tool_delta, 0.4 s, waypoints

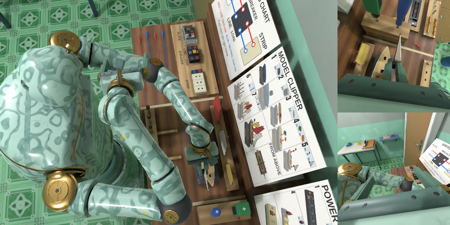R -149 733 455, -2 40 92, 99 -12 7, 110. L 95 1089 192, 10 85 -52, -98 0 -19, 11. Base. Camera 1225, -3 93 37, 100 3 0

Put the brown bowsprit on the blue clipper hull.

R500500500 L503489507500500500489 B500500500
